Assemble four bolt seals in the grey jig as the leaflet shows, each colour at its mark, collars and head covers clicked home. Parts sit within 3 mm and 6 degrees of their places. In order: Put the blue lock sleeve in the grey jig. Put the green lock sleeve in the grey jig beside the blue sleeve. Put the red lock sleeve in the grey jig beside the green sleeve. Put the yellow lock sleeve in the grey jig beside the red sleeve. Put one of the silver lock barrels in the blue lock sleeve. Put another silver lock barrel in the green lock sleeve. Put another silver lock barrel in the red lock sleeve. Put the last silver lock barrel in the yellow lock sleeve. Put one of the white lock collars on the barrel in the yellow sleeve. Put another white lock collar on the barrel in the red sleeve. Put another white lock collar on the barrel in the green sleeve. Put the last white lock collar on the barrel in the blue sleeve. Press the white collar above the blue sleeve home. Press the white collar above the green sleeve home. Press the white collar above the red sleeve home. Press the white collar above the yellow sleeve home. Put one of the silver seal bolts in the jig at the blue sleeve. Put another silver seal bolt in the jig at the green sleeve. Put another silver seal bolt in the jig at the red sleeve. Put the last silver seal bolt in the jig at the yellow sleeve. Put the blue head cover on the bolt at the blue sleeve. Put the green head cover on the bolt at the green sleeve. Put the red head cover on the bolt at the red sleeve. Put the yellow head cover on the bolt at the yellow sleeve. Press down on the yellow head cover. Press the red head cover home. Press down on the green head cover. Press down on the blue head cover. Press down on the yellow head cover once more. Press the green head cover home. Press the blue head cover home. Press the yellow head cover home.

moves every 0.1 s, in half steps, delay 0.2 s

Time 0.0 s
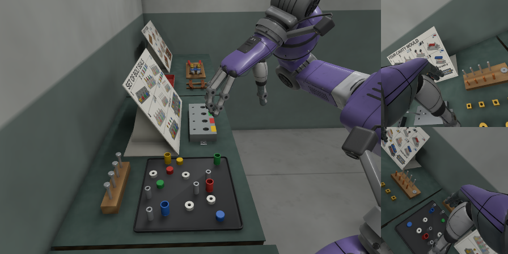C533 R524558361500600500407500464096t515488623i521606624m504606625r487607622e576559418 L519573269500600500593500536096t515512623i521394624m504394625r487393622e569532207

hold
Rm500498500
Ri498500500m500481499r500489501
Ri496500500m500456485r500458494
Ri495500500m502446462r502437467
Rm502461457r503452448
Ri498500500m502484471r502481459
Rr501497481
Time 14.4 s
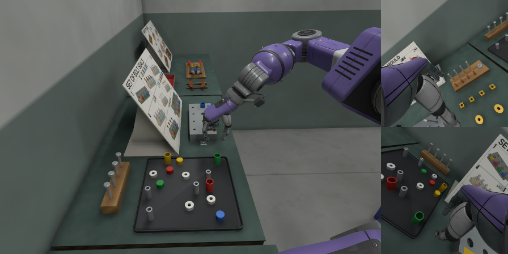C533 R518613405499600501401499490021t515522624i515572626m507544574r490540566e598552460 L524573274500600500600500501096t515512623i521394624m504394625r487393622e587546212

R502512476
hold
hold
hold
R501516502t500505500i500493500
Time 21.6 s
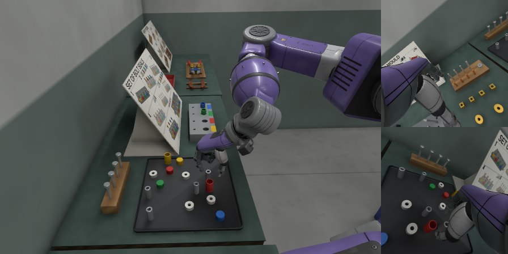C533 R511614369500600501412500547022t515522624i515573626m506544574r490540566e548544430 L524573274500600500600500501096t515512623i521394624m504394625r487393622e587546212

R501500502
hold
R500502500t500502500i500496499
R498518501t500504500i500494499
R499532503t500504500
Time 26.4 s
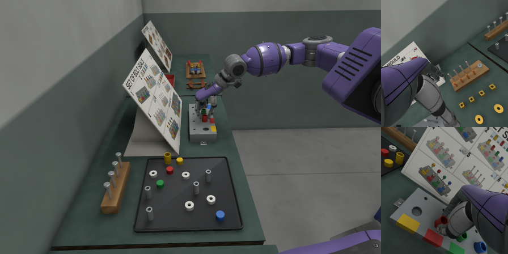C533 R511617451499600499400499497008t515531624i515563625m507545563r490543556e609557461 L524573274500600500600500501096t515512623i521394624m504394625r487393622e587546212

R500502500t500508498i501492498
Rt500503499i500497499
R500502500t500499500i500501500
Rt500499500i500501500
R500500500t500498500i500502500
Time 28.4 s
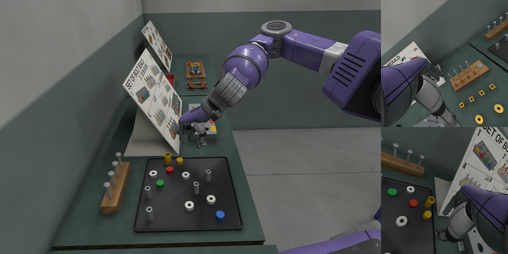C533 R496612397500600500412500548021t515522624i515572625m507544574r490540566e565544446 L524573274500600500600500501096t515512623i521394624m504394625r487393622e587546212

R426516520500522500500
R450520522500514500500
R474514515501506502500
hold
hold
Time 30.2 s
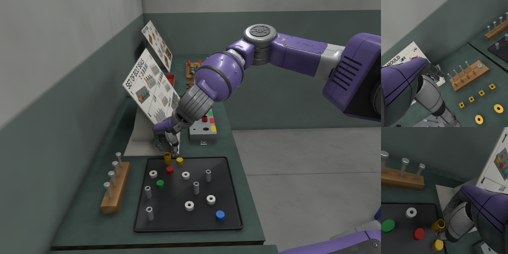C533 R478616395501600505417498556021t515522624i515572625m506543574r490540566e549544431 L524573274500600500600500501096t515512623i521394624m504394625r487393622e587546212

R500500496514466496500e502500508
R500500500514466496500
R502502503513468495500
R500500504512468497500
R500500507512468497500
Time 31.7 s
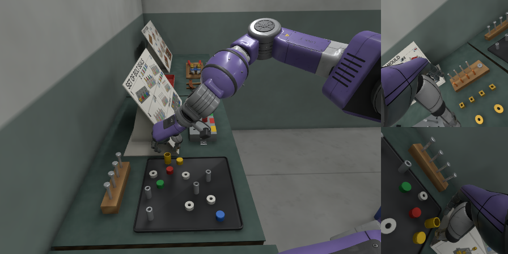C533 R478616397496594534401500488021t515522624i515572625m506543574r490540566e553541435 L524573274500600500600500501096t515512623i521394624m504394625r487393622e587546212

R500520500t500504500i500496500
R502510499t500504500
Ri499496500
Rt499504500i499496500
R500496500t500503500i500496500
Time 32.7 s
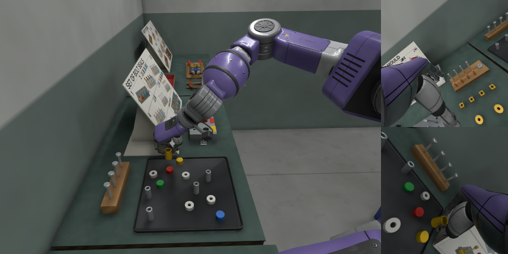C533 R481615396496594534401500489008t515531625i515565626m506543574r490540566e553541435 L524573274500600500600500501096t515512623i521394624m504394625r487393622e587546212

R582488540500504500500t501510497m500500497r500500497
R565492575500506500500t501511497i502489497m500500497r500500497
R544494595i501489497m500500497
R535494603501504497500m500500497r500500497
R531494605500504500500
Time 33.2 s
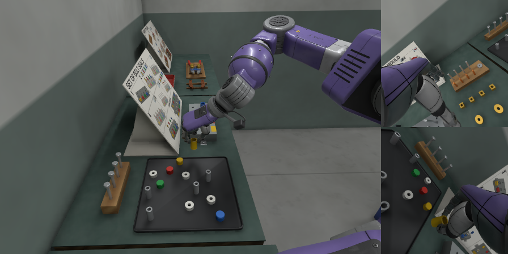C533 R501610405496594534400498493006t515532624i516564625m507543569r490540561e567540447 L524573274500600500600500501096t515512623i521394624m504394625r487393622e587546212

R532498602500504500500m500500497r500501497
R531504596500504500500
R522514573500504500500m500500497
R513520546m500501498r500501499
R506514522
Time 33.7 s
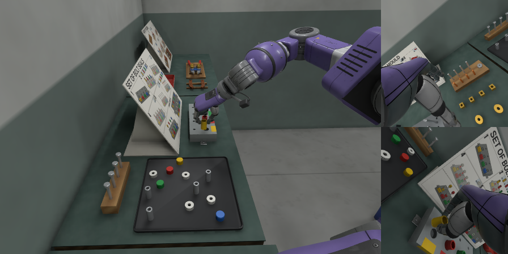C533 R510610432497594533400498496006t515532624i515564625m507543565r490541557e595550460 L524573274500600500600500501096t515512623i521394624m504394625r487393622e587546212

R503506505503502501500
hold
R500500500500500500500
hold
hold
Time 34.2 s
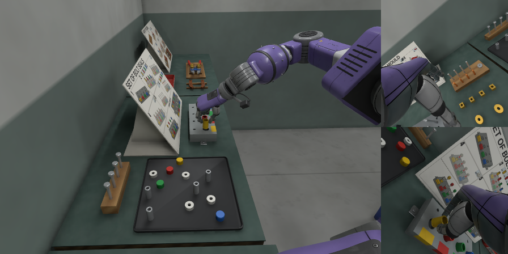C533 R512613436497594534400498497007t515532624i515564625m507544564r490542556e600553460 L524573274500600500600500501096t515512623i521394624m504394625r487393622e587546212

R502502499
R503506498
R502512499
R500514500
R500518500
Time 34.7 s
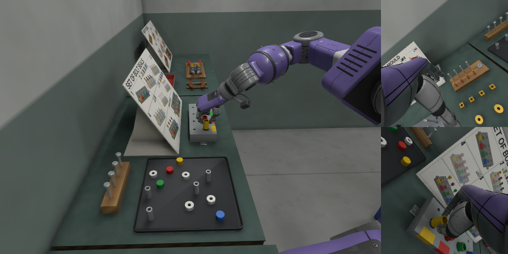C533 R512614436497594534400498497007t515532624i515564625m507544564r490542556e600553460 L524573274500600500600500501096t515512623i521394624m504394625r487393622e587546212

R500520500
R500512500
R500504500
hold
hold
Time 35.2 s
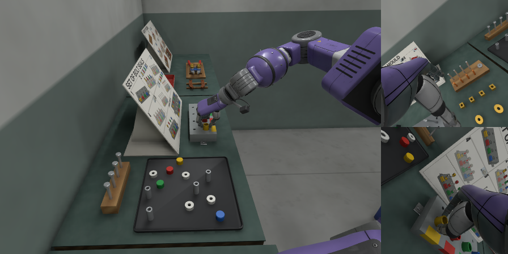C533 R512618436497594534400498497007t515532624i515564625m507544564r490542556e599553460 L524573274500600500600500501096t515512623i521394624m504394625r487393622e587546212

Rt500508498i501492498m500501499r500501499
R500502500t500503499i500497499m500500499r500501500
Rt500499500i500501500m500499500r500499500
Rt500499500i500501500m500499501r500499501
R500498500t500498500i500502500
R500494500t500498500i500502500
R501474497t500496500i500503500
R499456491t500495500i500502500m500500504r500499503
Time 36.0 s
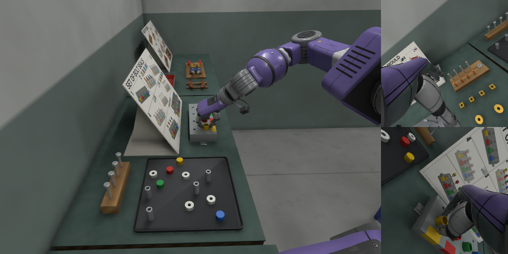C533 R512618436497594534400498497010t515530624i515566625m507544564r490542557e599553460 L524573274500600500600500501096t515512623i521394624m504394625r487393622e587546212

R499460459493498500500m500500506r500499505
R498474425486496496500m499499507r500499506
R496484407485496497500m499500502r500499505
R498496402483496498500m500500502r500499504e444474487
R498502399482496497500m500500502e441476483
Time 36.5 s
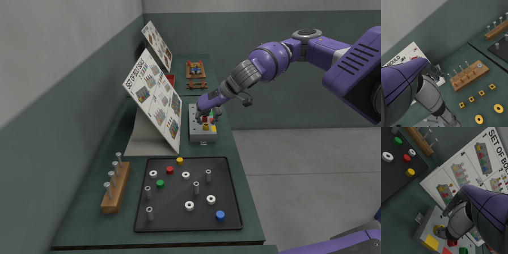C533 R512609427497596529400498495016t515525624i515569625m507543570r490541562e596550460 L524573274500600500600500501096t515512623i521394624m504394625r487393622e587546212

R498506399482496497500m500500503e436476477
R497508400482496497500e436476475
R496510403482496497500m500500502e437480472
R497514404483494498500e437488468
R498516413484496500500m500501501e443496466
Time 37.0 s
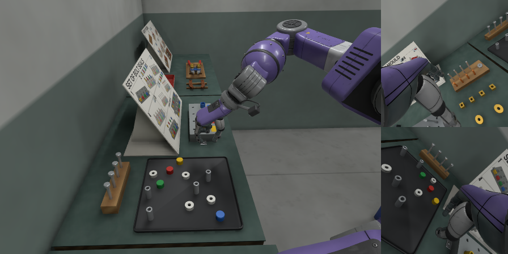C533 R511610399499599513400500492016t515525624i515569625m506543573r490540566e579543454 L524573274500600500600500501096t515512623i521394624m504394625r487393622e587546212

R500520433487498498500
R500520456492498498500
R498512478496498500500
hold
hold
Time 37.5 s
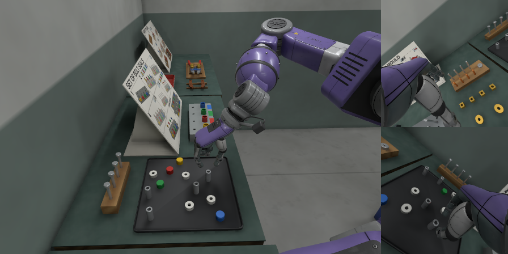C533 R510615378500600501401500489017t515525624i515569625m506544574r490540566e565542446 L524573274500600500600500501096t515512623i521394624m504394625r487393622e587546212

hold
R499514503t500505500i500495500
R499528503
R501526502i500495500
R501516502t500504500i500495500
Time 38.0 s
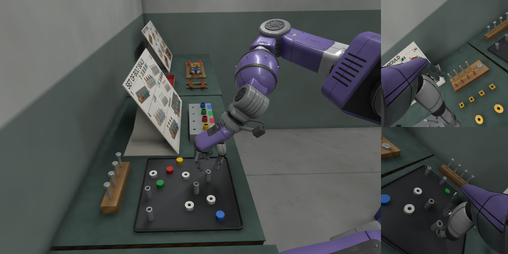C533 R510617377500600500401500488013t515527624i515567625m506544574r490540566e564543445 L524573274500600500600500501096t515512623i521394624m504394625r487393622e587546212

R498508501i500495500
Rt500504500i501495500
Rt500504500i501494500
R501496502t500502499i500497499
R502478511t501506498i501493497m500500498r500501499
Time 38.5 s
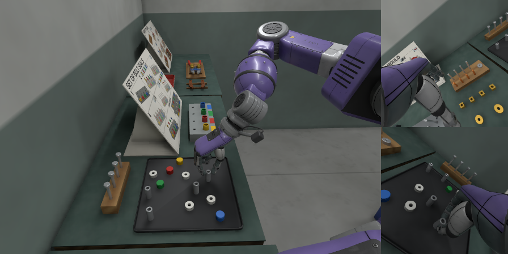C533 R510621377500600500401500488005t515532625i516560626m506544574r490540566e563544445 L524573274500600500600500501096t515512623i521394624m504394625r487393622e587546212

R500460528t501511497i502490496m500500497r500500497
R499456561498502501500t501512497m500500497r500500497
R500464591i501490497m500500497r500500497
R500470607500502500500m500500497r500500497
R500474607m500500497r500500497
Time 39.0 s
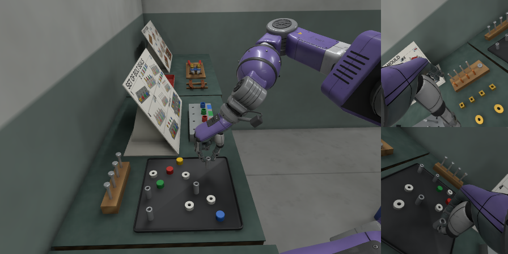C533 R510613387500600500401499489004t515533624i516559625m506544571r490540563e571543450 L524573274500600500600500501096t515512623i521394624m504394625r487393622e587546212

R498478608500502500500m500500497r500501497
R497478606500504500500
R500478607m500500497r500501498
R499478609503502501500
R500486611503502501500m500500497r500501498
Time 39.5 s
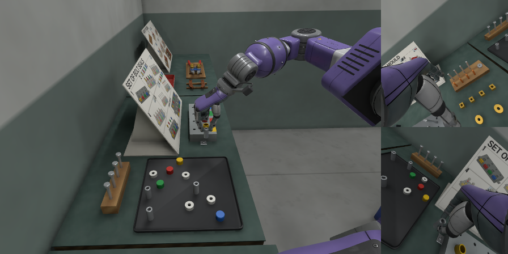C533 R510606416499600499400499492004t515533624i516559625m507544567r490541558e596551460 L524573274500600500600500501096t515512623i521394624m504394625r487393622e587546212

R499494612500504500500
R498498610e524514502
R499500612503502501500e516506500
R500502611503504501500e510502501
R499500612
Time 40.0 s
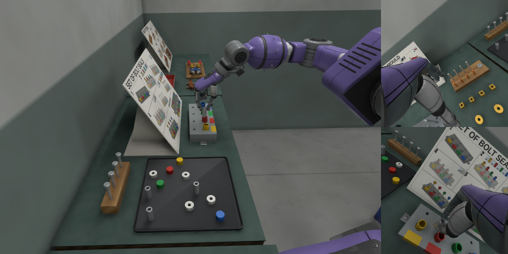C533 R510603447499600499400499494004t515533624i516559625m507544564r490542556e608559461 L524573274500600500600500501096t515512623i521394624m504394625r487393622e587546212

R499502609
R498504603501502502500
R500512579
R501516553503502501500
R499512526t503511496m500501499r500501500
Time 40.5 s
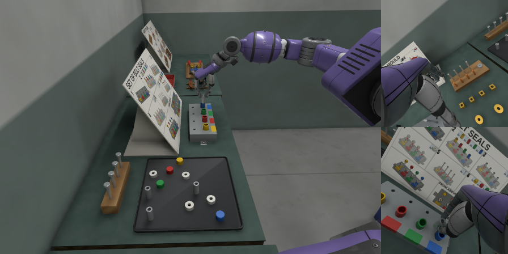C533 R510604476498600499400498496004t515533624i516559625m507544563r490542556e607558461 L524573274500600500600500501096t515512623i521394624m504394625r487393622e587547212

hold
R500500500
hold
R500500500
R500504500501500502500t500510497
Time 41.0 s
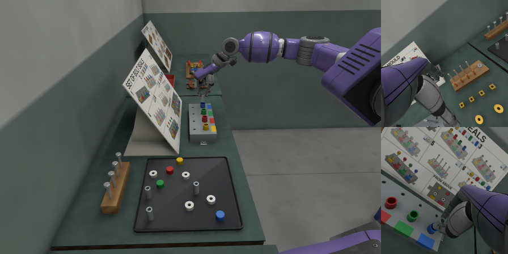C533 R510606481498600500400498497004t516533624i516559625m507545563r490543556e605557461 L524573274500600500600500501096t515512623i521394624m504394625r487393622e587547212

R500508500503500505500
R502512499
R501514502
R500518500
R500522500
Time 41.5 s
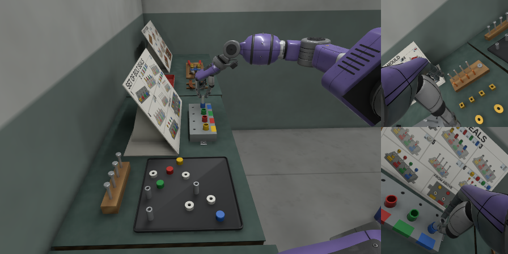C533 R510608481495600501400495497004t515533624i516559625m507545563r490543556e606558461 L524573274500600500600500501096t515512623i521394624m504394625r487393622e587547212

R500526500
R500524500
R500514500
R500504500
hold
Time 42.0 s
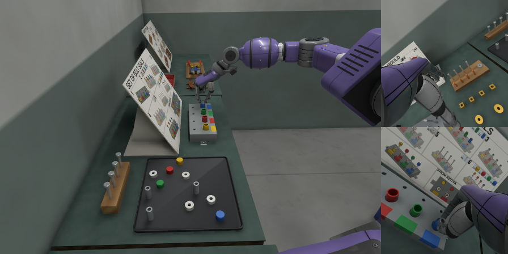C533 R510614482496600501400496497004t515533624i516559625m507545563r490543556e606558461 L524573274500600500600500501096t515512623i521394624m504394625r487393622e587547212

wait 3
Rt501505499i501494498
R500502500t501500500i500499500
Rt500499500i500501500
Rt500499500i500502500
R500500500t500498500i500502500
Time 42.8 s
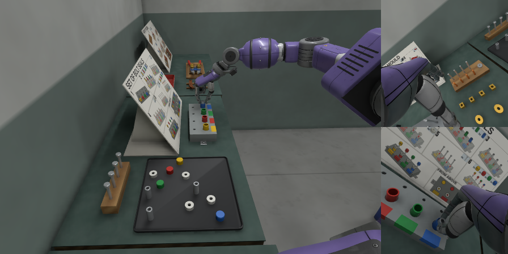C533 R510615481495600501400495497005t516532624i516559626m507545563r490543556e606558461 L524573274500600500600500501096t515512623i521394624m504394625r487393622e587547212

R499494498t500498500i500503500
R498476489t499493500i499509500m500498503r500498504
R499460475m500499504r500499505
R495466440t500496500i500505500m500499507r500499505
R492484407499498498500i500501500m500500506r500499505
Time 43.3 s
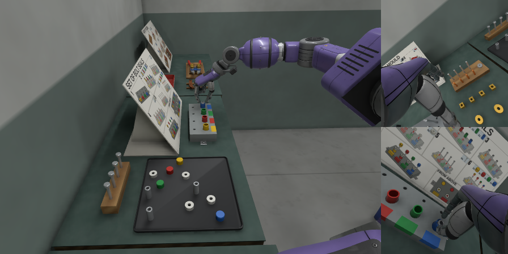C533 R510613481495600501400495497012t515528624i515565626m507545563r490542557e606558461 L524573274500600500600500501096t515512623i521394624m504394625r487393622e587547212

R493496393r500499504
R492500388499498498500m499500502r500499503
R492502388499496498500m499500502
R491504389m500500502r500500501
R490504388m500500502r500500501
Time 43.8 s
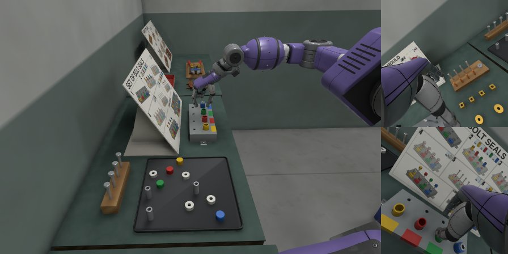C533 R508608457496600501400496496018t515524624i515570626m507544571r490541565e608559461 L524573274500600500600500501096t515512623i521394624m504394625r487393622e587547212

R492504391499498498500m500500502
R492504388499496498500
R492504391
R491504389497498499500e432466487
R492506391496498498500e428470480
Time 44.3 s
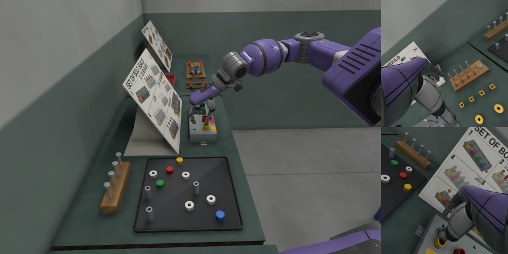C533 R506609426498600502400498493017t515524624i515570626m506543574r490540566e599553460 L524573274500600500600500501096t515512623i521394624m504394625r487393622e587547212

R492508388e417468470
R491506389500498500500e412468461
R492506388499496498500
R492506391
R492508391499498498500
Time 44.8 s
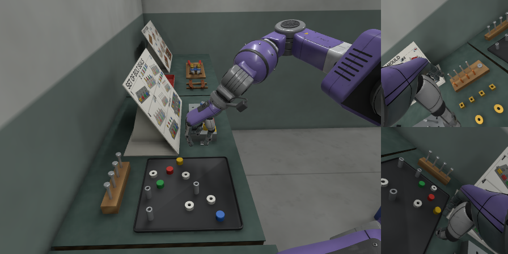C533 R503611396499600501400499491017t515524624i515570626m506543574r490540566e577543453 L524573274500600500600500501096t515512623i521394624m504394625r487393622e587546212

R491512398
R494516422500498500500
R497518448
R499514475
R499504494
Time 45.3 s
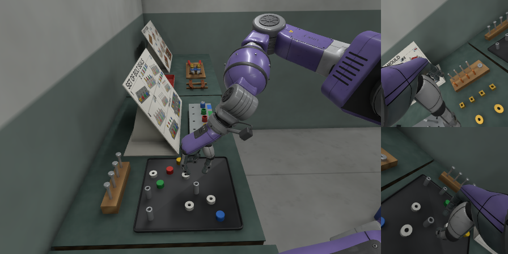C533 R501614368500600501401500489017t515524624i515570626m506543574r490540566e554538436 L524573274500600500600500501096t515512623i521394624m504394625r487393622e587546212

hold
hold
R501514502t500502500i500496500e499514503
R501528502t500504500i500494500e497522502
R501526502t500504500i500494499
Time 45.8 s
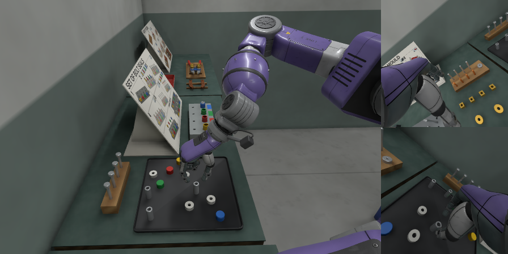C533 R501615365500600500401500489017t515524624i515570626m506543574r490540566e552539433 L524573274500600500600500501096t515512623i521394624m504394625r487393622e587546212

R500516500t500504500i500494499
R500510500t500504500i501495500
hold
Rt500503500i501496500
R501496502t500504500i499500500
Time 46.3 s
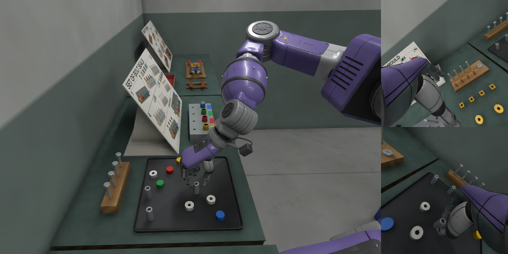C533 R501621365500600500401500489007t515531624i516561625m506543574r490540566e551542433 L524573274500600500600500501096t515512623i521394624m504394625r487393622e587547212

R502478511t500501499i500497499
R504460526t501505498i501493497m500500498r500500498
R506460557t501509497i502488496m500500497r500500497
R508468588498502501500t501511497m500500497r500500497
R510476603m500500497r500500497
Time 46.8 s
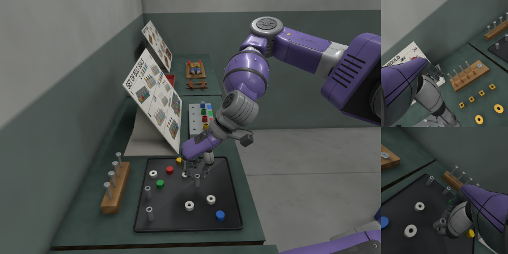C533 R502615369500600500401500489005t515532624i516558625m506544573r490540565e554540436 L524573274500600500600500501096t515512623i521394624m504394625r487393622e587547212

R509480606500502500500m500500497r500500497
R509482606i501491497m500500497r500500497
R508482604502504499500m500500497r500500497
R508482604
R509482606500502500500m500500497r500501497
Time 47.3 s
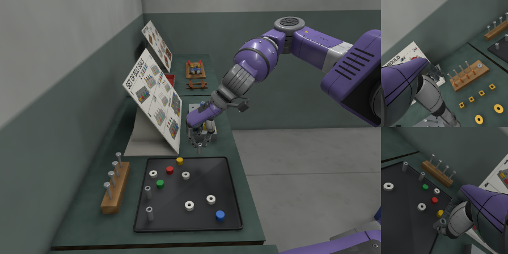C533 R504609398499600500400499491004t515532624i516558625m506544568r490540560e577542453 L524573274500600500600500501096t515512623i521394624m504394625r487393622e587547212

R509484606500502500500
R510484603500504500500m500500497
R509488606r500501499
R509492606503502501500e544530507
R509496606503502501500m500501499r500502499e535520505
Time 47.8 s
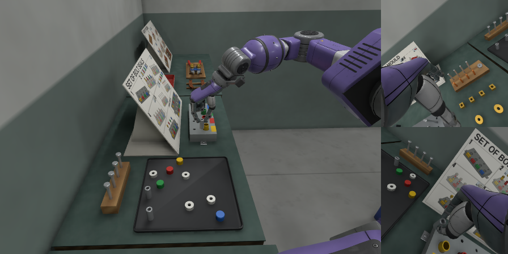C533 R507604427499600499400499494004t515532624i516558625m506544564r490541557e599553460 L524573274500600500600500501096t515512623i521394624m504394625r487393622e587547212

R510502608502504499500
R509504606
R507504598501502502500
R507512579
R505516553
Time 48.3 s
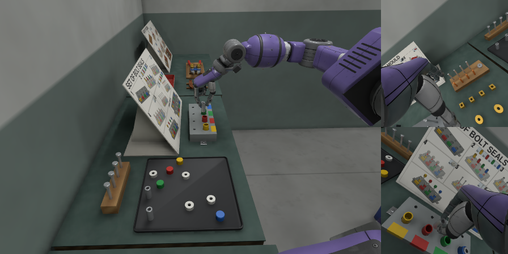C533 R510604457498600499400498496005t515532624i516558625m507545563r490544555e608559461 L524573274500600500600500501096t515512623i521394624m504394625r487393622e587546212

R503512524
R500504507
R500500500502502499500
hold
hold
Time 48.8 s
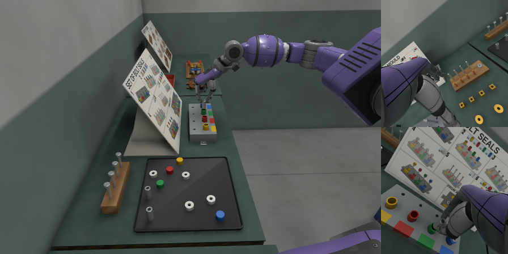C533 R510607466498600500400498497005t515532624i516558625m507545563r490544555e609560461 L524573274500600500600500501096t515512623i521394624m504394625r487393622e587546212

R500500500
hold
R500502500
R497506499502500499500
R497510499
R498512501502500499500
R500516500
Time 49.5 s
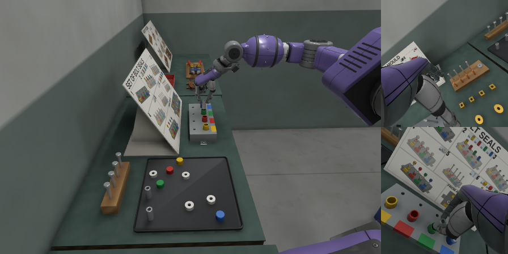C533 R510607466499600501400499497005t515532624i516558625m507545563r490544555e609560461 L524573274500600500600500501096t515512623i521394624m504394625r487393622e587546212

R500520500
R500524500
R500526500
R500520500
hold
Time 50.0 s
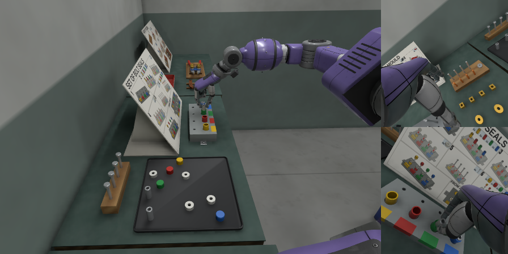C533 R510613466499600501400499497005t515532624i516558625m507545563r490544555e608559461 L524573274500600500600500501096t515512623i521394624m504394625r487393622e587546212

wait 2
Rt501508498i501493498
R500502500t500503499i500498499
Rt500499500i500501500
Rt500499500i500501500
R500500500t500498500i500501500
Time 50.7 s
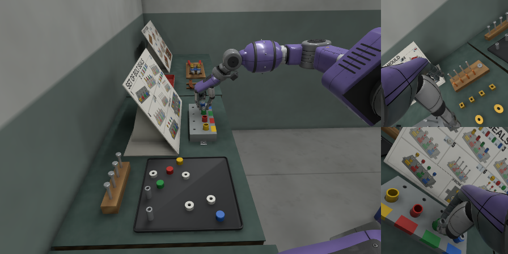C533 R510615466499600501400499497005t515532624i516559625m507545563r490544555e608559461 L524573274500600500600500501096t515512623i521394624m504394625r487393622e587546212

R501494497t500497500i499502500
R498476489t500494500i499507500m500500502r500499502
R495460473i499508500m500501504r500499505
R491468441500498500500i500506500m500500505r500499505
R485484407m500498507r500499505
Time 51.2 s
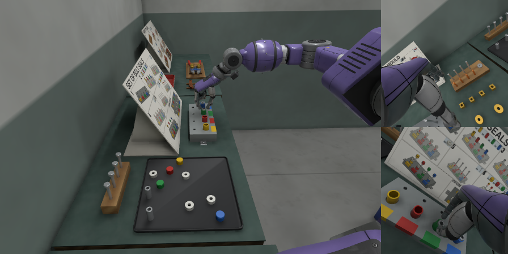C533 R510612465499600501400499497011t515528624i515563625m507545563r490543556e608560461 L524573274500600500600500501096t515512623i521394624m504394625r487393622e587546212

R483496392500498500500r500499505
R482502387500498500500m500499504r500499504
R483504389499496498500r500499503
R483506392m500500502
R482506387498498501500e438464490
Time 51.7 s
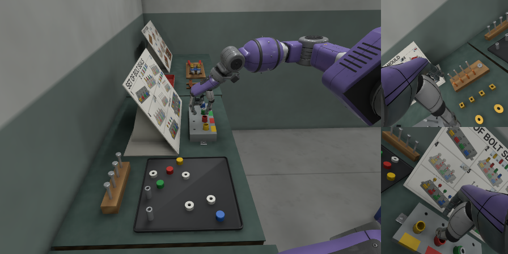C533 R506608441499600502400499495017t515524624i515569625m507543572r490541564e603556461 L524573274500600500600500501096t515512623i521394624m504394625r487393622e587546212

R483504392498498501500e435468485
R483504389
R482504390497498499500
R477506393497496499500
R468504394
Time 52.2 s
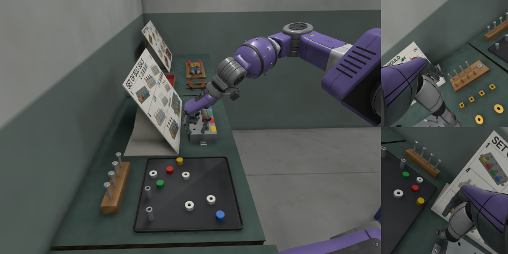C533 R501609411499600501400499493017t515524624i515569625m507543574r490541566e585545456 L524573274500600500600500501096t515512623i521394624m504394625r487393622e587546212

R454504402e408480438
R442504409500498500500
R431506415498496501500
R424504422
R421506426498498501500
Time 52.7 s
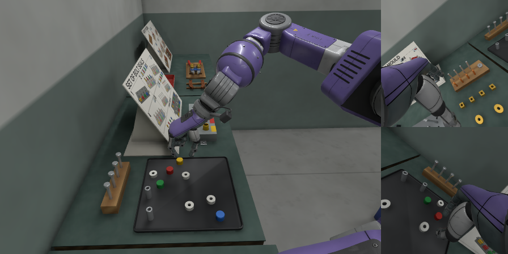C533 R490611383500600501400500491017t515524624i515569625m507543574r490541566e559537440 L524573274500600500600500501096t515512623i521394624m504394625r487393622e587546212

R424508431e441520423
R438514446501498502500e458544448
R459520466e475558473 Le500500500
R480512489e491540493
R493504500498500501500
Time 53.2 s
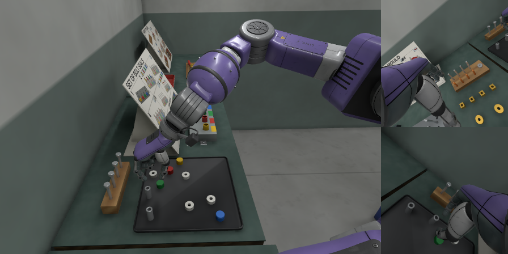C533 R471614363501600500401501489017t515524624i515569625m507543574r490541566e542541420 L524573274500600500600500501096t515512623i521394624m504394625r487393622e587547212

hold
hold
R501514502t501502500i500498500
R501526502t501504500i500496500
R500526500e497522499
